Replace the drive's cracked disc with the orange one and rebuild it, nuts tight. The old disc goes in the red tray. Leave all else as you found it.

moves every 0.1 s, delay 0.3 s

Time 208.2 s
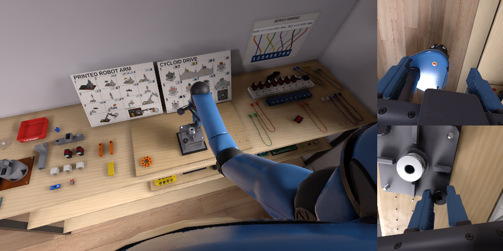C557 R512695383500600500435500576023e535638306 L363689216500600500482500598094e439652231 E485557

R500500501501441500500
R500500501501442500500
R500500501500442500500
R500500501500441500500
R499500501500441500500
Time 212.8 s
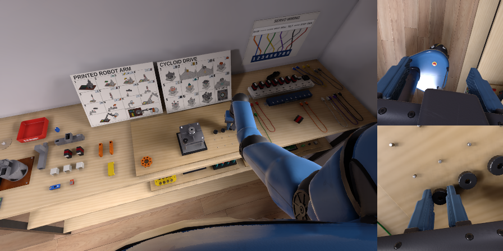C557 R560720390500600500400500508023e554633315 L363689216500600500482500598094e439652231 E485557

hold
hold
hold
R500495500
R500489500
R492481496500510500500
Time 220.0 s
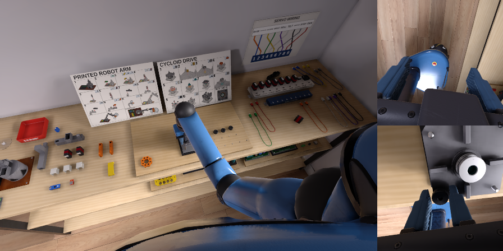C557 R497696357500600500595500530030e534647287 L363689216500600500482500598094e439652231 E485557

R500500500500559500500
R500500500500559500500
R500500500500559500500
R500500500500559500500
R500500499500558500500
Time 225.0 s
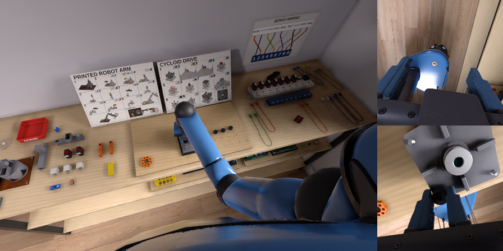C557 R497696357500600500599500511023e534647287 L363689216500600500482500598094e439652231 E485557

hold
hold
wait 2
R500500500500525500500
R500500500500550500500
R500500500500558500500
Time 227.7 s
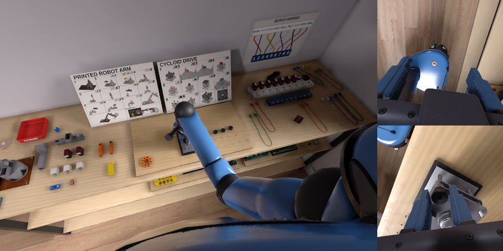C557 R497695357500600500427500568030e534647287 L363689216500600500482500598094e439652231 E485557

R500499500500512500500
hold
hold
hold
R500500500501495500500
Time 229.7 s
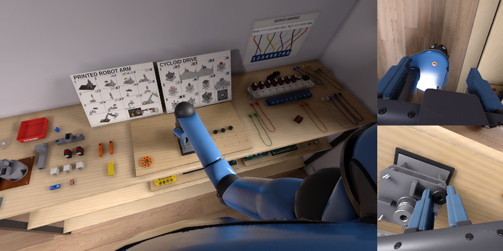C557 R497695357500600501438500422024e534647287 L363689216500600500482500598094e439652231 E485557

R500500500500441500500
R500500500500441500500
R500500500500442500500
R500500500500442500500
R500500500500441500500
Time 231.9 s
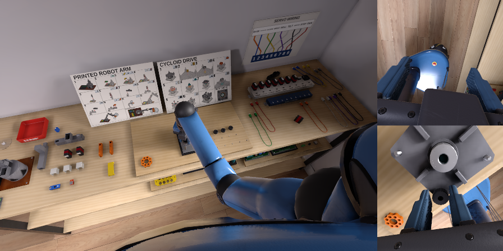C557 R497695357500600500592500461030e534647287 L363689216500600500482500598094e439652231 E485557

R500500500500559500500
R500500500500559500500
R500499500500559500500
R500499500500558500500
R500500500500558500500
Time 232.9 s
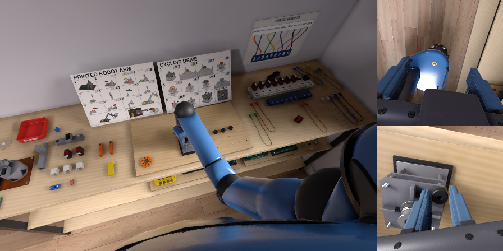C557 R497695357500600500412500453030e534647287 L363689216500600500482500598094e439652231 E485557

R500499500500558500500
R500500500500559500500
R500500499500559501500
R500500500500558501500
R500500500500555500470
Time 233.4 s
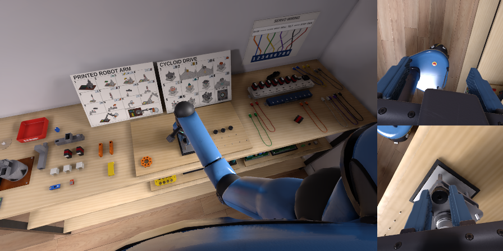C557 R497695357500600500419500559030e534647287 L363689216500600500482500598094e439652231 E485557

R500500500500534500500
R500500500500511500500
hold
hold
hold
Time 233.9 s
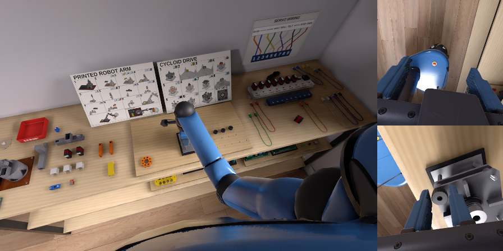C557 R497695357500600500492500600025e534647287 L363689216500600500482500598094e439652231 E485557

R500499500500496500500
R500499500500475500500
R500499500500453500500
R500499500500444500500
R500499500500442500500
R500499500500441500500
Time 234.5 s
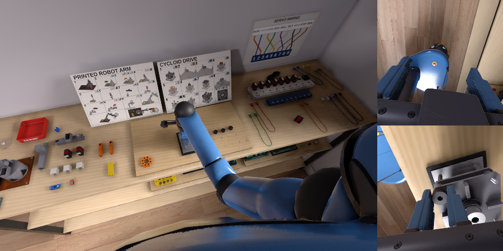C557 R497695357500600500476500597024e534647287 L363689216500600500482500598094e439652231 E485557

R500499500500441500500
R500499500500441500500
R500499500500441500500
R500499500500442500500
R500499500500441500500
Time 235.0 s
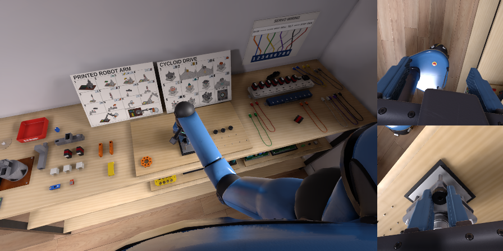C557 R497695357500600500403500522024e534647287 L363689216500600500482500598094e439652231 E485557

R500499500500441500500
R500499500500442500500
R500499500500442500500
R500499500500441500500
R500499500500441500500
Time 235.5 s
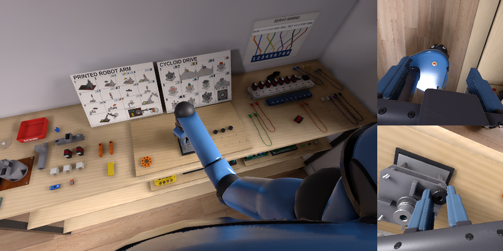C557 R497695357500600500438500422024e534647287 L363689216500600500482500598094e439652231 E485557

R500499500500441500500
R500499500500441500500
R500499500500441500500
R500499500500441500500
R500499500500441500500
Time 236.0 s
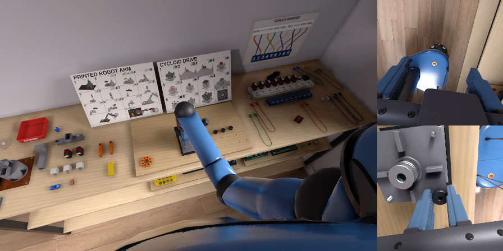C557 R497695357500600500543500410024e534647287 L363689216500600500482500598094e439652231 E485557

R500499500500441500500
R500499500500446500510
R500499500500466500506
hold
hold
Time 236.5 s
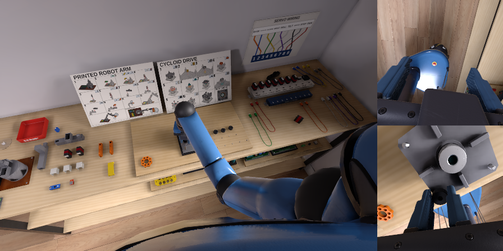C557 R497695357500600500600500500024e534647287 L363689216500600500482500598094e439652231 E485557

hold
hold
R500500500500525500500
R500500500500549500500
R500500500500557500500
R500500499500559500500
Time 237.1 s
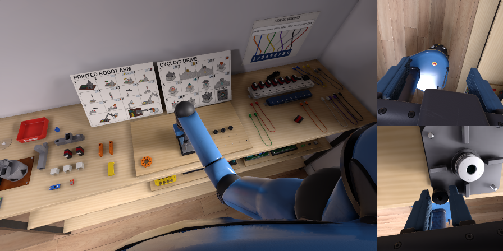C557 R497695357500600500595500530030e534647287 L363689216500600500482500598094e439652231 E485557

R500500499500559500500
R500500500500559500500
R500500500500559500500
R500500500500558500500
R501500500500558500500
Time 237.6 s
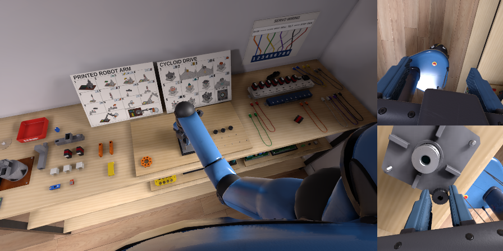C557 R497695357500600500574500433030e534647287 L363689216500600500482500598094e439652231 E485557

R501499500500559500500
R500499500500559500500
R500500500500558500500
R500500500500558500500
R500500500500559501500
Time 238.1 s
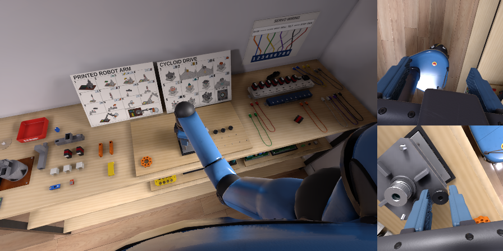C557 R497695357500600500472500404030e534647287 L363689216500600500482500598094e439652231 E485557

R500500500500559501500
R500500499500558500500
R500499499500558500500
R500499500500559500500
R500500500500559500500
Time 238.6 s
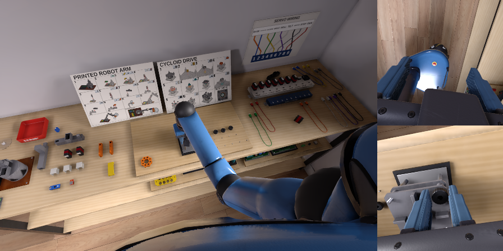C557 R497695357500600500401500484030e534647287 L363689216500600500482500598094e439652231 E485557

R500500500500558500500
R500500500500558500500
R500500500500559500500
R500500500500559500500
R500499500501558500500
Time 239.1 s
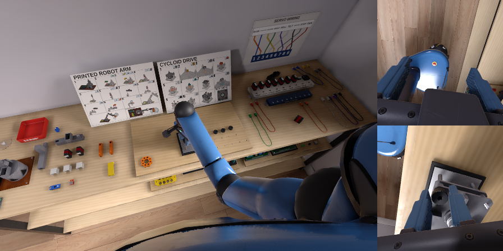C557 R497695357500600500442500582030e534647287 L363689216500600500482500598094e439652231 E485557

R500499500501558500500
R500500500500555500470
R501500500500534500500
R500500500500511500500
R500500500
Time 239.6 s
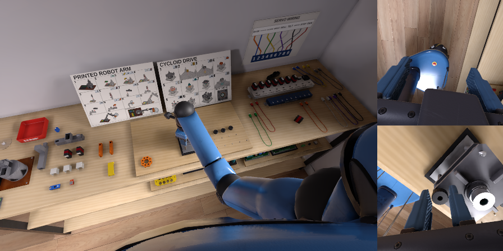C557 R497695357500600500548500588030e534647287 L363689216500600500482500598094e439652231 E485557

hold
hold
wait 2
R500500500500476500500
R500500500500451500500
R500500500500442500500
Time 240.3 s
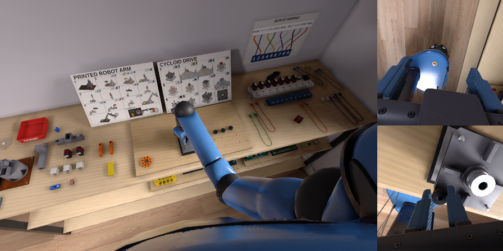C557 R497695357500600500572500569024e534647287 L363689216500600500482500598094e439652231 E485557

R500500500500441500500
R500500500500441500500
R500500500500442500500
R500500500500442500500
R500500500500441500500
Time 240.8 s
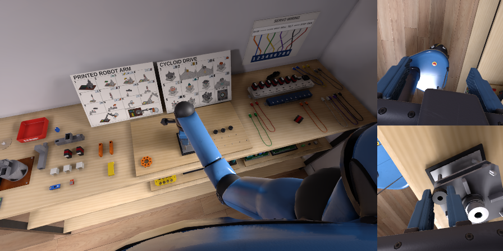C557 R497695357500600500488500599023e534647287 L363689216500600500482500598094e439652231 E485557

R500500500500441500500
R500500500500442500500
R500500500500442500500
R500500500500441500500
R500500500500441499500
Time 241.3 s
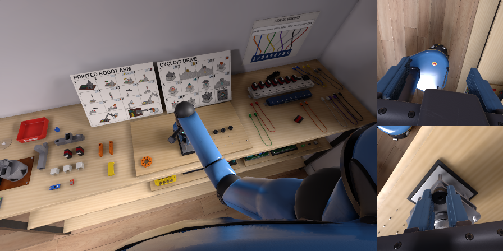C557 R497695357500600500405500532023e534647287 L363689216500600500482500598094e439652231 E485557

R500500500500441499500
R500500500500442500500
R500500500500442500500
R500500500500441499500
R500500500500441500500
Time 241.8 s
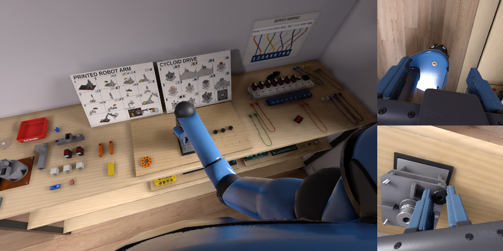C557 R497695357500600500430500429023e534647287 L363689216500600500482500598094e439652231 E485557

R500500500500441500500
R500500500500441500500
R500500500500441500500
R500500500500442500500
R500500500500442500500
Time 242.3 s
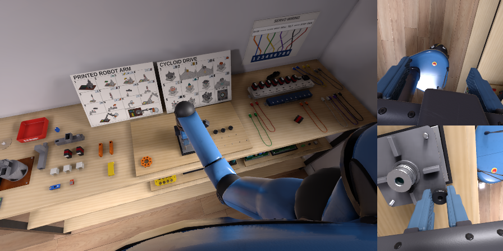C557 R497695357500600500534500406023e534647287 L363689216500600500482500598094e439652231 E485557

R500500500500441500500
R500500500500441500500
R500499500500446500500
R500498500500467500500
R500496500500488500500
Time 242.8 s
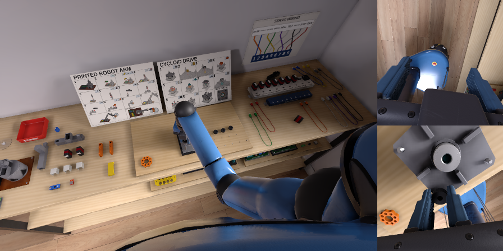C557 R497695357500600500599500489023e534647287 L363689216500600500482500598094e439652231 E485557

hold
hold
hold
R500496500
R502491501500504500500
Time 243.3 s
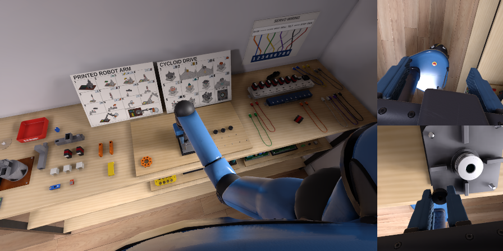C557 R497694357500600500595500530023e534647287 L363689216500600500482500598094e439652231 E485557

R512483506500522500500
R524479511500542500500
R534485516500551500500
R541496519500552500500
R542507520500552500500
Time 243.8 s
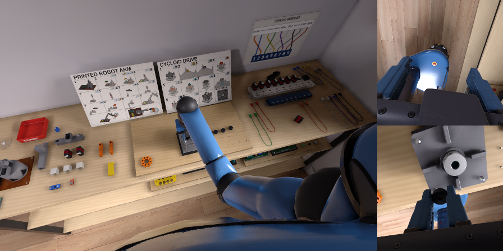C557 R500688359500600500600500507023e535646288 L363689216500600500482500598094e439652231 E485557

R541514520500552499500
R540517519500552499500
R539518519501552500500
R539518519501552500500
R539518518500552499500
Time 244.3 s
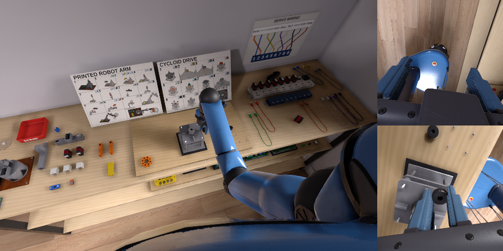C557 R522690369500600499560500420023e540646292 L363689216500600500482500598094e439652231 E485557

R539519518500552499500
R539519519501552500500
R539518519501552500500
R539518519500552499500
R539518519500552499500
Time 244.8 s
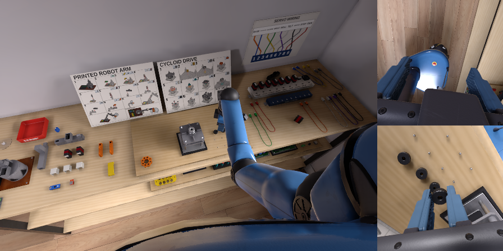C557 R544701379500600500465500406023e547643299 L363689216500600500482500598094e439652231 E485557

R538519518501552500500
R533521516501552500500
R526523513500549500500
R514519507500530500500
R504513502
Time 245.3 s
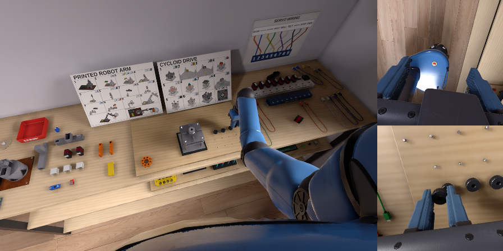C557 R566712389500600500402500480023e555636311 L363689216500600500482500598094e439652231 E485557

R499507500501501499500
hold
hold
hold
R500500500500500500513
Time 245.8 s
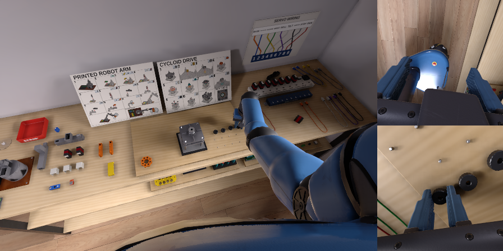C557 R571720392500600500401500517023e559628320 L363689216500600500482500598094e439652231 E485557

hold
hold
hold
R500499500
R500493500
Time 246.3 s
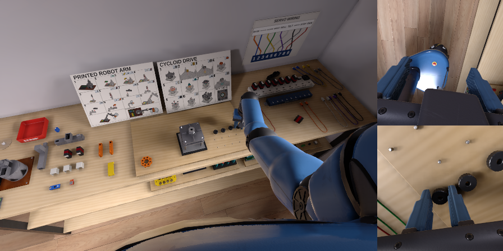C557 R571720392500600500401500517034e559629319 L363689216500600500482500598094e439652231 E485557

R498486499
R484478494500497500500
R469472489500493500507
R460473485499492500500
R456476485499492500500
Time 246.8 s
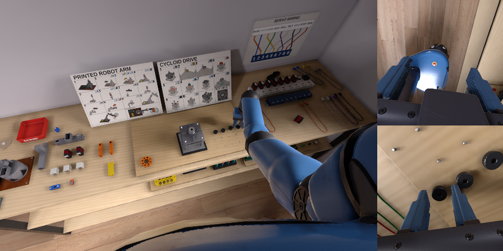C557 R569715392500600500401500516036e558631317 L363689216500600500482500598094e439652231 E485557

R454478485500492500500
R454479485500492501500
R455479484499492501500
R456478484499492500500
R455478485500492500500
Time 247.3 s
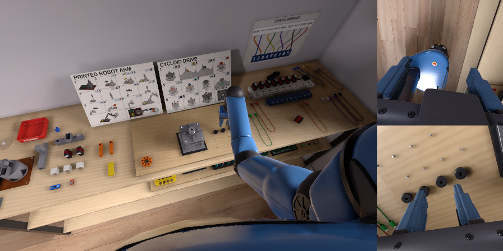C557 R547701384501600501400501501043e549640305 L363689216500600500482500598094e439652231 E485557

R454479485500493500500
R453480484499493500500
R454483484499492501500
R458493486499492501500
R465502488500493500500
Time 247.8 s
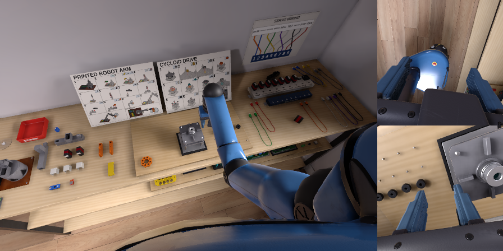C557 R522689376501600501401501486043e541643299 L363689216500600500482500598094e439652231 E485557

R480504493500495500500
R494502498
hold
hold
R500499500
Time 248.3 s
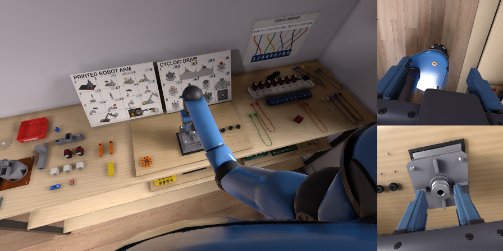C557 R504688370501600500403501475043e534643297 L363689216500600500482500598094e439652231 E485557

hold
R500501500
R500505500
R500509499
R500513499
R501511500
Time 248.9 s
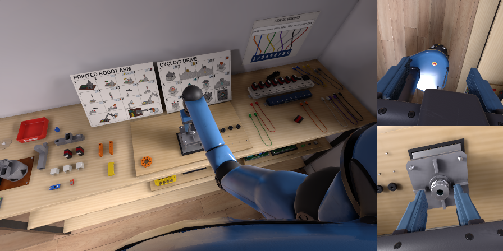C557 R504688370500600500403500475043e534643297 L363689216500600500482500598094e439652231 E485557

R501505500
R500501500
R500500500500500501460
R500500500500500501460
R500500500500500500460
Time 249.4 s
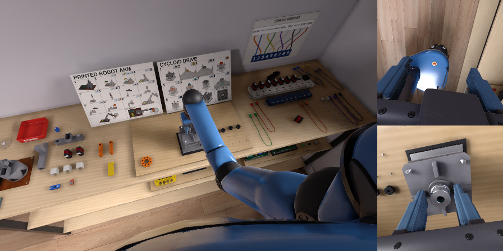C557 R504693370500600500403500475043e534643296 L363689216500600500482500598094e439652231 E485557

hold
R500499500500500500460
hold
hold
hold
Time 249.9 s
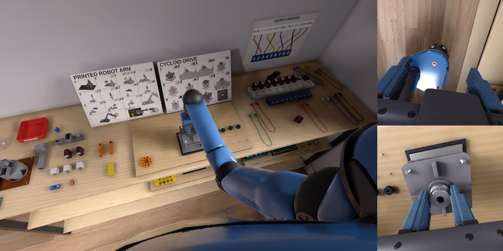C557 R504693370500600500403500475029e534643296 L363689216500600500482500598094e439652231 E485557

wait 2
R500497499
R500493500
R500487500
R497482500
R483478500
R467477500
